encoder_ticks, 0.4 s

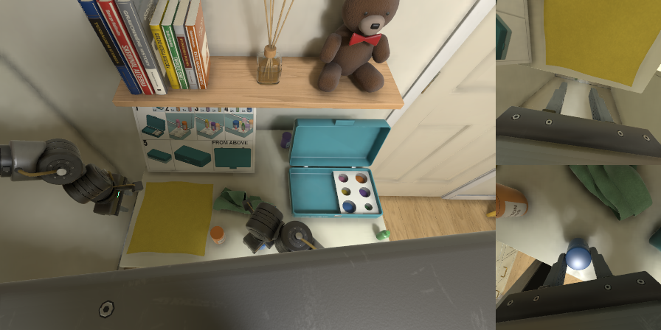R joints -8 4 -37 106 -15 -97 14, 274 -64 846, 0 0 -100, 62 -78 0, 43. L joints 76 48 -124 109 -46 -31 45, 422 352 916, 17 4 -99, -97 16 -16, 42. Torso joints 940. Base. Head -6 60. Camera 116 -6 1619, 49 -5 -87, -10 -99 0
1956,2092,1625,3250,1873,943,2208,43,2918,2594,634,3287,1530,1695,2557,42,940,0,0,2048,1982,2734

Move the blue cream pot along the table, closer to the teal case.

1923,2097,1637,3341,1884,880,2216,37,2918,2595,634,3289,1529,1693,2558,42,940,0,0,2048,1983,2733
